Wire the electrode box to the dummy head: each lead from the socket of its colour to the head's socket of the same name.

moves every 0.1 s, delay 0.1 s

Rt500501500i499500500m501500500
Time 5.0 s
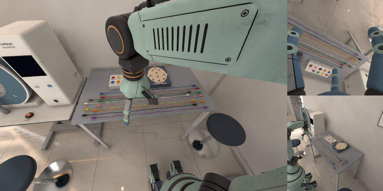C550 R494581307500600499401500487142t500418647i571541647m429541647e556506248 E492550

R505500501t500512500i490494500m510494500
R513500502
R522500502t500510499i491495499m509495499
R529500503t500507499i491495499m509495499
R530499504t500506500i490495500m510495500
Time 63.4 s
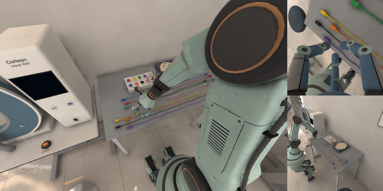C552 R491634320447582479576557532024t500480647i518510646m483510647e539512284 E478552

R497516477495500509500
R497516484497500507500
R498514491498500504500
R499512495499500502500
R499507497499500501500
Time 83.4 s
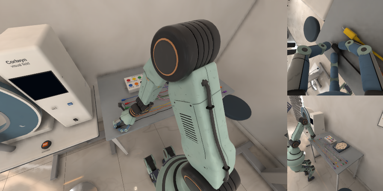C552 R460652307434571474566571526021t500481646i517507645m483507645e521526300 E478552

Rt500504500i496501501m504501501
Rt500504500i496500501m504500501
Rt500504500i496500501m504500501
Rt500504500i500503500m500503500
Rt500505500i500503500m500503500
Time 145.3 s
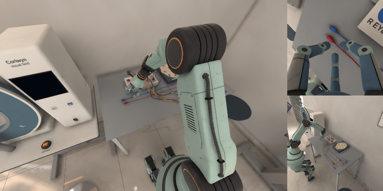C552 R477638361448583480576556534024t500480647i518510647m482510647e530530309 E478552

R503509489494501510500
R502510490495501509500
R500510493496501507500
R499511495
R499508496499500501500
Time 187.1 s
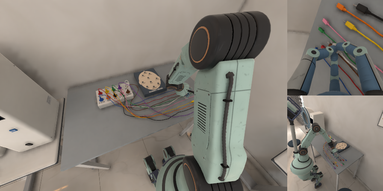C552 R582642367566571526434570474002t500497644i511504646m489504646e542524305 E478552

R498495501500500501500
R495489502499500502500
R492486503498500505500
R489486504497500508500
R485486507496500511500
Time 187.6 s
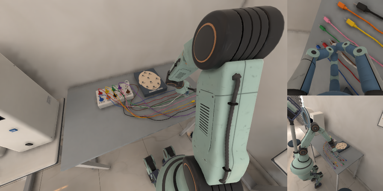C552 R579638368562575524430566472002t500497644i511504646m489504646e542522302 E478552

R481487508495500513500
R477487509494500515500
R474488510494499516500
R472490511493499517500
R471491511493500518500
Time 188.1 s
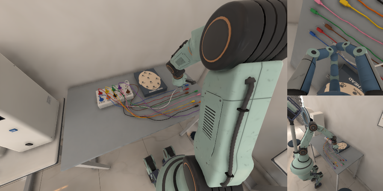C552 R568632372542589517417546467002t500497644i511504646m489504646e543518296 E478552

R470492511493500518500
R470493511493500518500
R470495511493500518500
R470496511493500518500
R470497511493500518500
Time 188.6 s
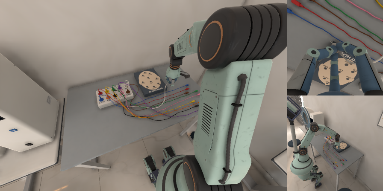C552 R548627378508600503408508463002t500497644i511504646m489504646e544520300 E478552

R470498510493500518500m520492487
R470500510493500518500
R470501510493500518500
R470502510493500518500
R470503510493500518500
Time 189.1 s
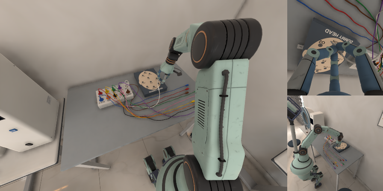C552 R531626383475596490411473464002t500497644i511504646m489504646e546528310 E478552

R471505509493500517500
R472507508493500516500
R476508507494500515500
R480509506495500513500i479492487
R483510504496501510500
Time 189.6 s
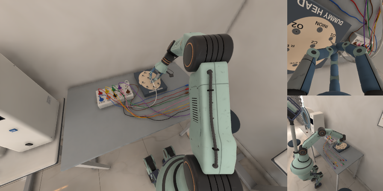C552 R515629388449583479423444469002t500497644i511504646m489504646e547539321 E478552

R485512503497501508500
R490511501
R494510500
hold
R499502500
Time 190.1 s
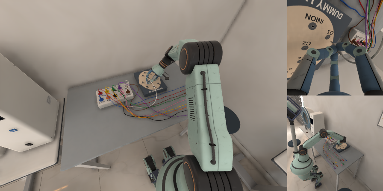C552 R509634388441577476428437471002t500497644i511504646m489504646e546546326 E478552

hold
hold
R502503500499500501500
R503506500498500501500t500509495m521493488
R503507500498500501500
R501506500
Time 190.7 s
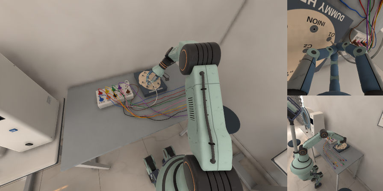C552 R509636388441576475429435473002t500497644i511504646m489504646e547547327 E478552

R500506500
R499506500
R500506500
R500506500
R500506500
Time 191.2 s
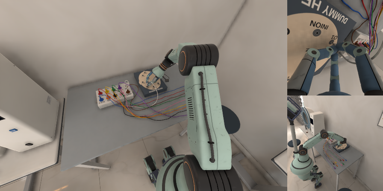C552 R510639389440576474429435473001t500498644i511504646m489504646e547549328 E478552

R499508500
R499509499
R500508499
hold
Rt500506496m520491487
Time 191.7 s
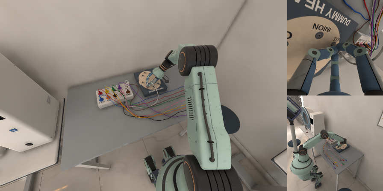C552 R510640389440576475429435473001t500499644i511505646m489505646e547550329 E478552

Rt500505497
hold
Rt500504498i484493490m516493491
R498503499t500501499i494497497m506497497
R498500499t500499500i501500500m499500500
R499497499t500497500i502501500m497501500
R500494500t500495500i504503500m496502500
R500491500t500488502i504504500m496504500
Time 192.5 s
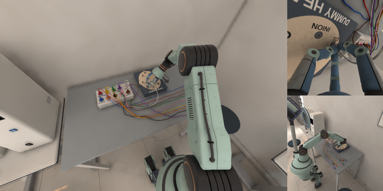C552 R510640388440576474429435473005t500498644i513506646m487506646e547550329 E478552

R500491500t500489502m497503500
R500495500t500492502i499500500m501500500
Rt500496501m502499500
Rt500498501i498499500
hold
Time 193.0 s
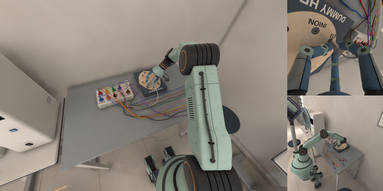C552 R510637388440576474429435473017t500485646i515509646m485508646e547548328 E478552

Rt500504500i496498500m504498500
hold
Rt500505500i496498500m504498500
Rt500504500i496498500m504498500
Rt500504500i496498500m504498500
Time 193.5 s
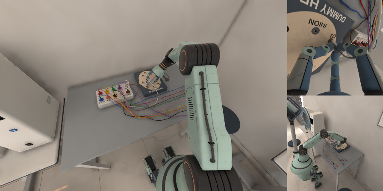C552 R510637388440576474429435473008t500489646i511506646m489506646e547548328 E478552

Rt500504500i496498500m504498500
Rt500504500i499500500m500500499
Rt500501500i499499499m502499499
Rt500503498i494496496m507496496
R500502500t500503497i492495495m508495496
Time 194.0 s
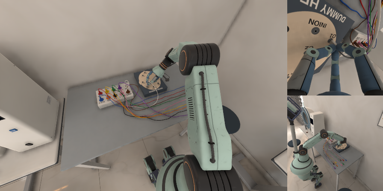C552 R510637388440576474429435473002t500493646i509505647m491505647e547548328 E478552

R500504500t500504498m508495496
R500506500t500501499i495497498m505497498
R500508500
R500509499
R499510499t500503499i492494496m508494496
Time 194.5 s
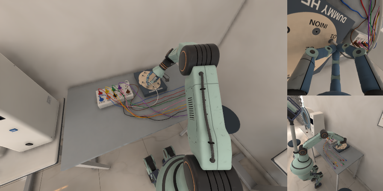C552 R510637389440576475429435473002t500494645i509507647m492507647e547549328 E478552

R499512499t500503499
R499513500
R498513499m508492495
R498512499
R498512499
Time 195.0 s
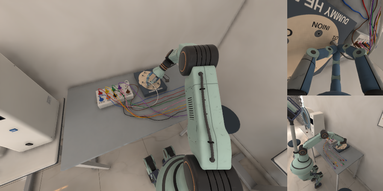C552 R510639389439575475430434473002t500496644i508508647m491509647e547550329 E478552

hold
R497512498
hold
R497511499
R497507499
R497502499
R497498499
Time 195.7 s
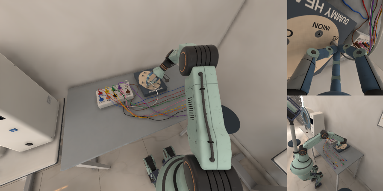C552 R510639389439575474430434473002t500497644i508509647m491509647e547550329 E478552

R498495499t500499500i496495497m506495497
R499496499
Ri496497498
R500499500t500503499i493496496m507496496
Rt500505497i491494494m510495494
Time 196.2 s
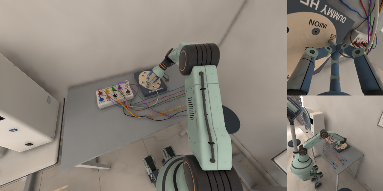C552 R510637388440576474429435473000t500494645i507505646m492504646e547548328 E478552

Rt500492501i506503500m495504500
Rt500486502i511506501m490506501
R500501500t500487502m490506501
hold
Ri503501500
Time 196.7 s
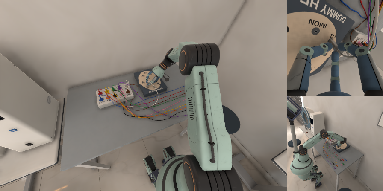C552 R510637388440576474429435473018t500483647i515509646m485508647e547548328 E478552

hold
hold
R500498500
R500496500
R502494500
R505493501
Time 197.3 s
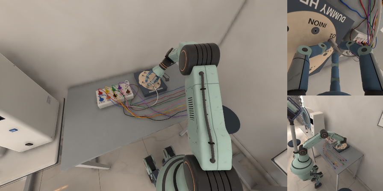C552 R510637388440576474429435473024t500480647i517510647m482510647e547548328 E478552

R510491502500500499500
R514490502501500498500
R520490500502500494500
R525491498504500490500
R529493496505499487500
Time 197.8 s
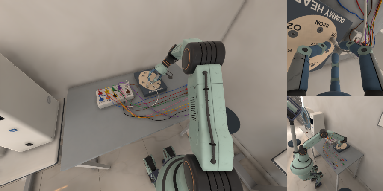C552 R515632389442578475427437472024t500480647i517510647m482510647e549545326 E478552

R532495495506499485500
R533496494507500484500
R534497493507500483500
R533498492506500483500
R533499492506500483500
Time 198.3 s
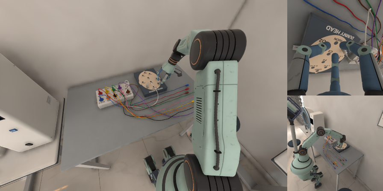C552 R532630387464592485414461466024t500480647i517510647m482510647e550534317 E478552

R533500491507500483500
R532501491507499483500
R532502491506499482500
R532503491506500482500
R532505491507500483500
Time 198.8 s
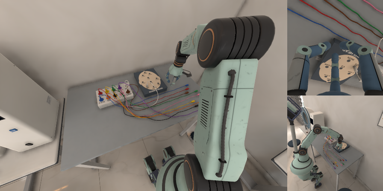C552 R551630383494600497407494463024t500480647i517510647m482510647e549526308 E478552

R532505490507500483500
R532506490507500483500
R532507490506500483500
R532507490506500483500
R531508490506500483500
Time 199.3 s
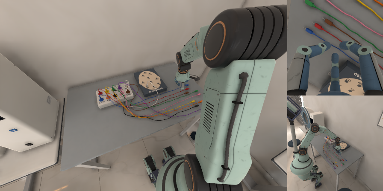C552 R572633378528595511412530464024t500480647i517510647m482510647e548521302 E478552

R528509491506500484500
R525509492506500486500
R523510493505500488500
R521510494504500488500
R518509495504500489500
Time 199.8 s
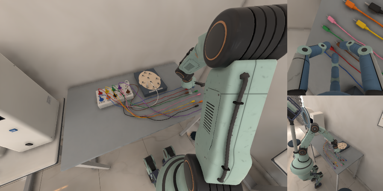C552 R588637374552583521423556469024t500480647i517510647m482510647e548521302 E478552

R515508496504500491500
R513509496503500493500
R511509497502500494500
R508509498502500496500
R506509499
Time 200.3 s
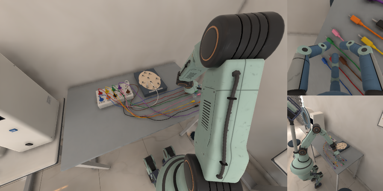C552 R597641372564572526433569473024t500480647i517510647m482510647e549525307 E478552

R504505500
hold
hold
hold
R504502500500501500500
R509505501500502500500
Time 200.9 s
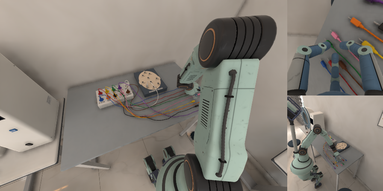C552 R598644372565571527434571473024t500480647i517510647m482510647e550526308 E478552

R512507502500502500500
R512508502500502500500
R509510501500502500500
R508511501
R508510502500501500500
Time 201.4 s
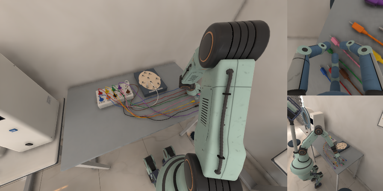C552 R604648372566571524433571476024t500480647i517510647m482510647e552529312 E478552

R509508502
R510505503
R510503503
R507503503
R502504502
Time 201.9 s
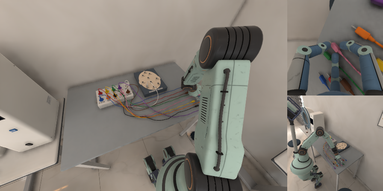C552 R609652374566571524433570476024t500480647i517510647m482510647e555532315 E478552

R500503500m500501500
hold
Ri500503501
Rm500503501
Rt500505500i496500501m504500501
hold
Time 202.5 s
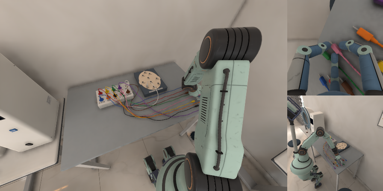C552 R609652374566571524433571477022t500480647i517508646m483508646e555533316 E478552

Rt500505500i495499500m505499500
Rt500506500i495499500m505499500
Rt500505500i495499500m505499500
R500501500t500505500i500501500m500501500
Rt500506500
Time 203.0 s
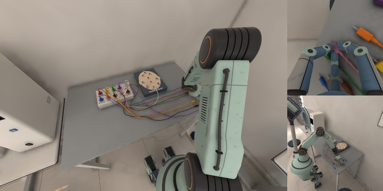C552 R609652374566571524433571477009t500489647i513506647m488506647e555533316 E478552

Rt500506500
Rt500503498i496499498m505499498
Rt500506496i490496496m510496496
R500501500
R500497500t500506497i490496496m510496496
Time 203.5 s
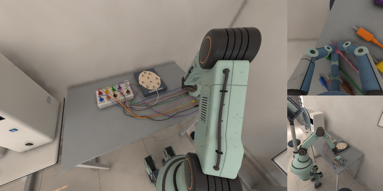C552 R609652374566571524433571477006t500493646i512505646m488505646e555533316 E478552

R500492500t500507496i489495495m511495495
R499488500i488495494m512495494
R499485500t500506496i487494493m513494493
R498485499t500507497i486494493m514494493
R498485499t500507496i485493492m515493492
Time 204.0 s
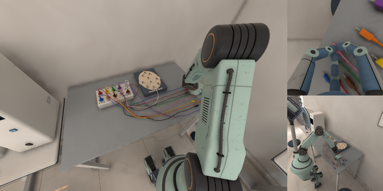C552 R609647374566571524433570476004t500496645i512505646m489505647e555530313 E478552

R497488499t500508496i484493491m516493491
R498491500t500509495i483492490m517492490
R499495500i482492489m518492489
Rt500510494i481491488m519491488
Ri480491488m520490488
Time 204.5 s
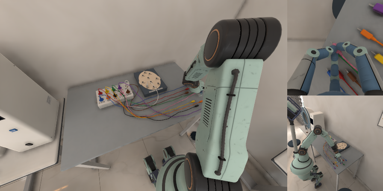C552 R608642374566571524433570476003t500497645i511505646m489505647e554527309 E478552

hold
R499499500
R497495501
R495490502499500501500
R491488503498499504500t500510494m520491487
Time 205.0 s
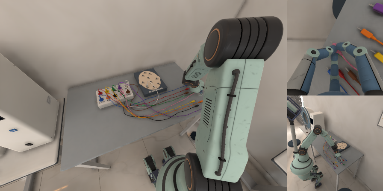C552 R607641374566571524433570476002t500497645i511505646m489504647e553526309 E478552

R486488504497499506500
R481488506497499508500
R476488508496499510500
R472489509495499511500
R468489511494499512500
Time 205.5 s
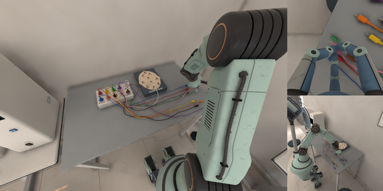C552 R597634377555581520424559471002t500497645i511505646m489504646e551522304 E478552

R462490513493499515500
R460491513493498516500
R457491513493498517500
R457492513492498517500i480491487m521492487
R457494514492498517500
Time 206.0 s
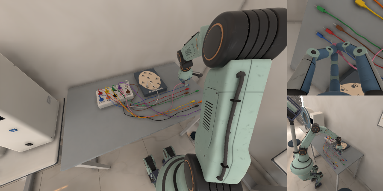C552 R574629383530595509413531463002t500497644i511505646m489504646e549522304 E478552

R456495514492499517500
R456496514492499517500
R456497514492498517500
R456499513492498517500
R456499513492499517500
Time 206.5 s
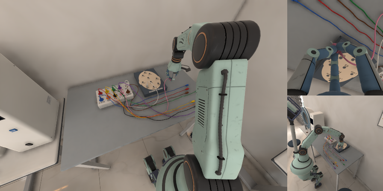C552 R549627390500600495410497457002t500497644i511504646m489505646e547529312 E478552

R457500513493499517500
R456502513493499517500
R456503513492499517500
R456504513492499517500
R459506512492499516500
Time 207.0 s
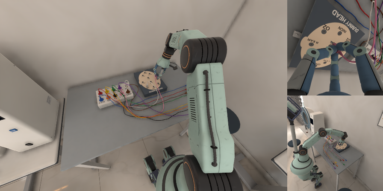C552 R524626396470593481417465458002t500497644i511504646m489505646e546542323 E478552

R462508510493499515500
R467510509494499513500
R472510507495499511500i479492487
R477511505496500509500
R482511504497500507500
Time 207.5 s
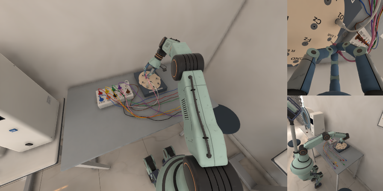C552 R506629400451582470428443461002t500497644i511504646m489505646e543560334 E478552

R488511502
R493510500
hold
R500502500
hold
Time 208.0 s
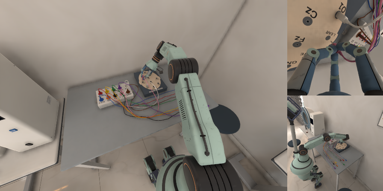C552 R500634401446578468432437462002t500497644i511504646m489505646e542567337 E478552

hold
R501503500500500501500
R502505501500500502500
R501506501
R500506500
R500506499
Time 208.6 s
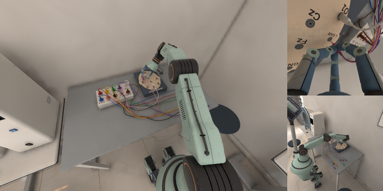C552 R500636401445577468433436462002t500497644i511504646m489505646e542568337 E478552

R500506500
R500506500
R500506500
R500506500
R500507500
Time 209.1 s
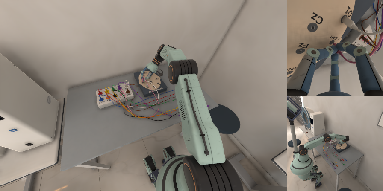C552 R500639401445577468433436462002t500497644i511505646m489505646e542569337 E478552

R500507500
R500508500
Rt500508495i479492487m522492486
Rt500507496
hold
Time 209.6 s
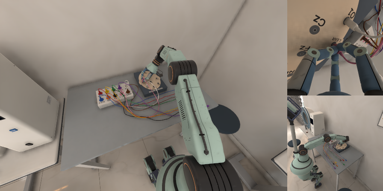C552 R500641402444577468433436462002t500499643i511506646m489507646e542570338 E478552

hold
R499503499t500503498i489495494m511495494
R499500499t500499500i500499500m501500500
R500496500t500498500i502501500m498501500
R500493500t500496500i503502500m497502500
R500491500t500490501i504503500m496503500
R500492500t500490502i504503500m497503500
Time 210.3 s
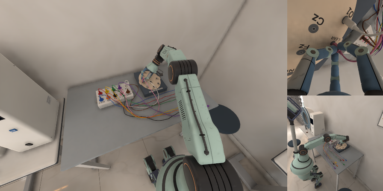C552 R500639401445577468433436462007t500496644i514507647m487507647e542569337 E478552

R501495500t500492502i500501500m500501500
Rt500495502m501499500
R500500500t500497501i498499500
hold
hold
hold
